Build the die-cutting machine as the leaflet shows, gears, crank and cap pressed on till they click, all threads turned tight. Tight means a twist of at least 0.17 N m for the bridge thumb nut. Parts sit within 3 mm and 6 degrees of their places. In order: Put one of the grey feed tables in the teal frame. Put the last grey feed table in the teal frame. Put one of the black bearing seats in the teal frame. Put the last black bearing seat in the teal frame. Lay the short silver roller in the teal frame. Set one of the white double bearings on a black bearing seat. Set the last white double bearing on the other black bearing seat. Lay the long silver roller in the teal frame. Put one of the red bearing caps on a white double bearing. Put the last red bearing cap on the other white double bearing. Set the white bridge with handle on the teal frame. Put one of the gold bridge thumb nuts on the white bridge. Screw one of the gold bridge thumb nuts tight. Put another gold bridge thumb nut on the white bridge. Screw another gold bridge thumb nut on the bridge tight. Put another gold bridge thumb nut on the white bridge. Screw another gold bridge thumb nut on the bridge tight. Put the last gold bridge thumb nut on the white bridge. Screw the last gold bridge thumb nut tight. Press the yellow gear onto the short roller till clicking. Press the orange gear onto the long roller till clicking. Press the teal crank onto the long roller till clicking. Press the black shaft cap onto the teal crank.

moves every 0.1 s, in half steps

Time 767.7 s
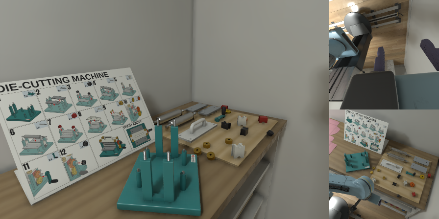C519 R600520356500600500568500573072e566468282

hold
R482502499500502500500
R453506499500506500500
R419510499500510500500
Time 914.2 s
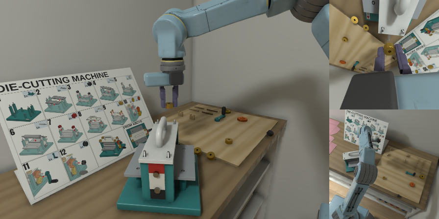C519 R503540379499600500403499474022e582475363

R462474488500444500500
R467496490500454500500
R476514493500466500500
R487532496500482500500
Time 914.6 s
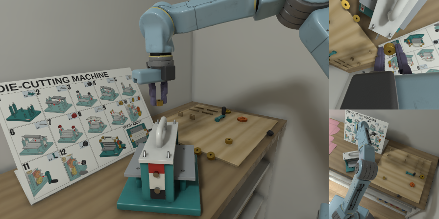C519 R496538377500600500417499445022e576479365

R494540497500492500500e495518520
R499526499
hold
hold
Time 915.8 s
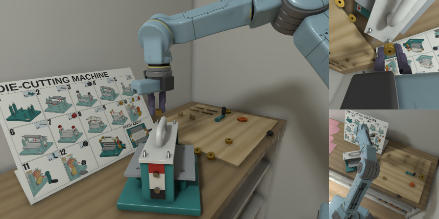C519 R495545376500600500420500440022e575481368

R500512500
R500512500
R500510500
R500508500
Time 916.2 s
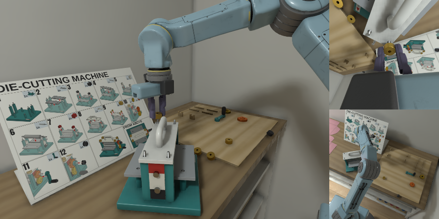C519 R495547376500600500420500440022e575482369

R500508500
R500508500
R500506500
R500504500
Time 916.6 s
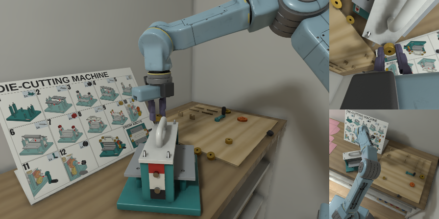C519 R495549376500600500420500440022e575482369

R500504500
R500504500
R500504500
R500506500
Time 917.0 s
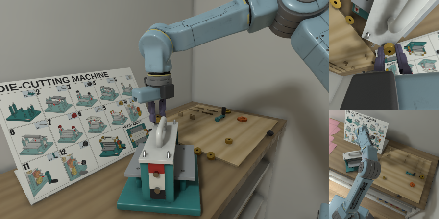C519 R495550376500600500420500440022e575483370

R500506500
R500504500
R501504499
R500500500
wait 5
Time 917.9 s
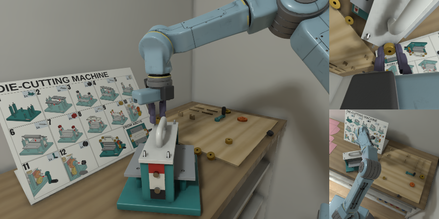C519 R495551376500600500420500440022e575483370

R503500497500526500505
R503500494500556500500
R503500491500580500500
R501500490499596499500
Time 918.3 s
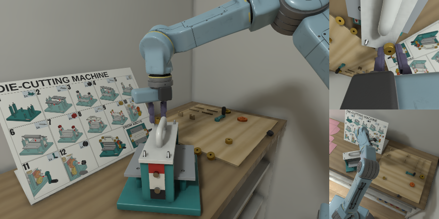C519 R495551375500600500404500473022e574481367

R501500490499600499500
R499500490501602499500e493488476
R496500490501602499500
R494500492500600500500
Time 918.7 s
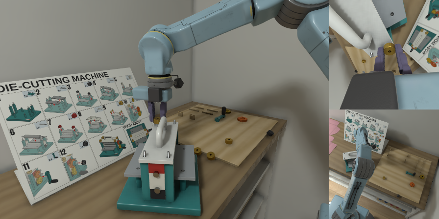C519 R495551373500600500412500548022e573478361

R493500493500602500500
R491500494500604500500
R490500496500606500500
R490500499499606499500
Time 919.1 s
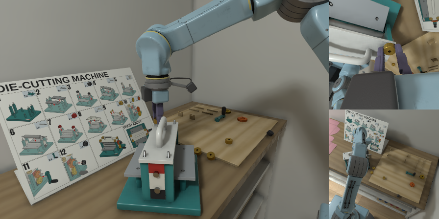C519 R493551372500600500474500596022e570476355

R489500500499606499500e483500486
R489500503501608499500e483500486
R489500506501606499500
R490500507500606500500
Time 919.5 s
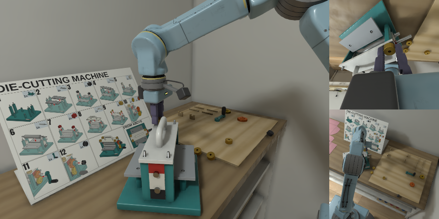C519 R491551372500600500543500590022e566475351

R493500510500606500500
R494500511500606500500
R496500513500606500500
R499502513501606499500
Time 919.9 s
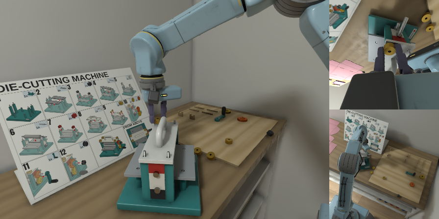C519 R490551374500600499598500521022e563475347

R502502513501608499500
R504502513500610500500e491500489
R506502511500610500500e493498490
R507502510501606499500e493498487
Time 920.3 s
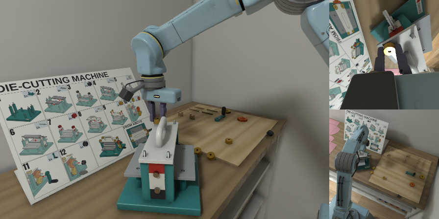C519 R490551376500600500581500441022e561474343

R509502508501604499500e494498483
R510502507500606500500
R511502506500594500500
R509500503500576500510
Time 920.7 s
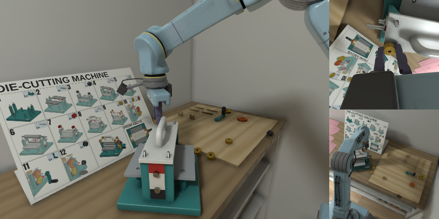C519 R492551377500600500517500401022e559474339

R506502503500534500507
R499502504500478500500
R492500500500432500500
R487500499499406499500
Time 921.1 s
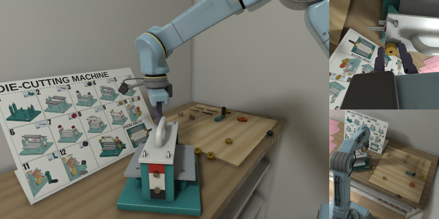C519 R492551378500600500525500403030e559474340

R489500497500396500500
R489500494500390500500
R491500489500390500500
R493500487500388500500e510502521
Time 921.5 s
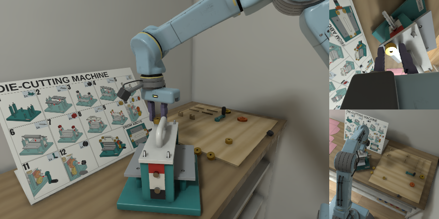C519 R489551376500600500588500452030e560475344

R497500486500388500500e511502523
R500500486500390500500
R501500487500390500500
R506500489500392500500
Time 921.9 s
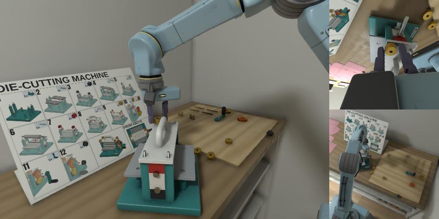C519 R489551373500600500594500535030e563475348

R508500489500394500500
R508500489500394500500
R510500493500394500500e519502521
R513500496500394500500e520502525
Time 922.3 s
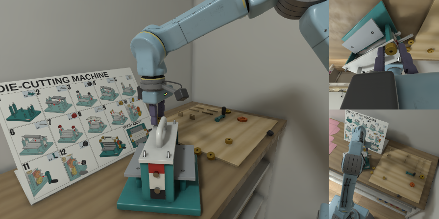C519 R491551371500600500538500592030e566475352

R513500498500394500500
R513500498500394500500
R511500503499398501500
R511500506499400501500
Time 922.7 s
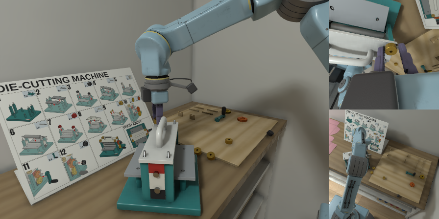C519 R494551371500600500460500592030e570476356

R511500508500398500500
R509500508500398500500
R507500510500400500500e514514531
R504500513500400500500
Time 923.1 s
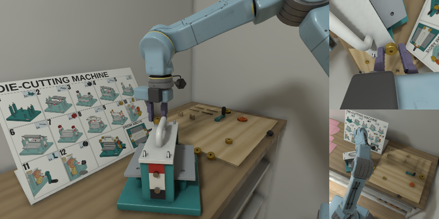C519 R496551373500600500407500538030e574478362

R503500514500398500500
R499500513500398500500e507520532
R497500511500404500500e507530544
R494500509500420500500e503528537
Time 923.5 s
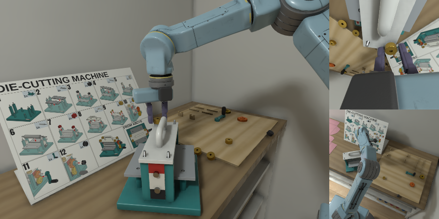C519 R496551376500600500407500463030e576482370

R493500504500442500500
R494500500500470500500
hold
hold
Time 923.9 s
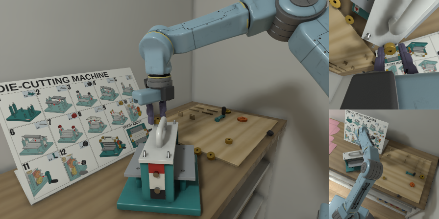C519 R495551376500600500421500439030e575485372

R501500496499528499489
R503500494499558499500
R501500490500580500500e494476466
R501500490500594500500e493472459
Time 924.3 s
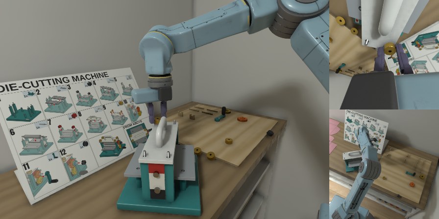C519 R496551375500600500404500473024e574482368

R499500490500602500500e494478466
R499500490500602500493e491484472
R496500490501602499504e490486473
R494500492501600499500
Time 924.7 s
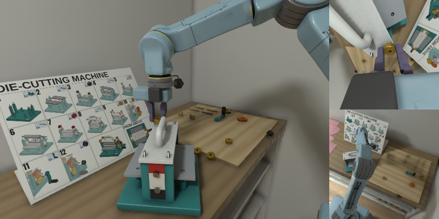C519 R495551373500600499412500548024e573478362

R493502493501602499500
R490502496500604500500
R489502497500606500500
R489502500501608499500
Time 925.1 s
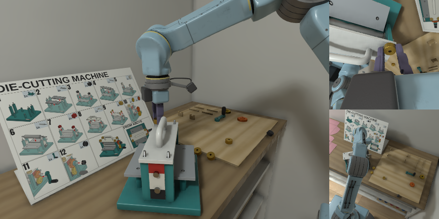C519 R494551372500600499473500596024e570476356

R489502500501606499500e483498483
R490502504500606500500
R490502507500606500500
R492502509500608500500
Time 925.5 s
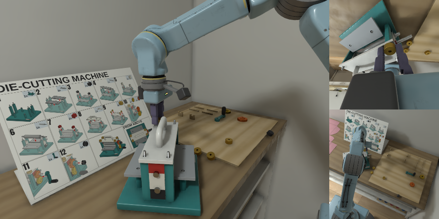C519 R491551372500600500552500586024e566475351

R493502510501606499500
R494502511501606499500
R497502511500606500500
R499502513500608500500
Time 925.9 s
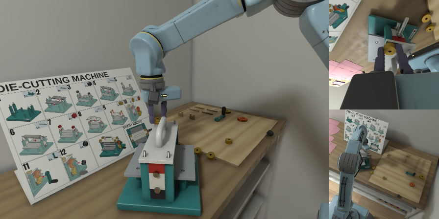C519 R490551374500600500598500521024e563475347

R502502513501608499500e490502490
R504502513501610499500
R507502513500610500500
R509502511500608500500
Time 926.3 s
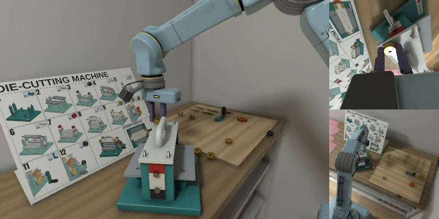C519 R490551376500600500582500442024e561475344

R510502507500608500500
R511502506500606500500
R510502504500594500500
R510502501499576499510
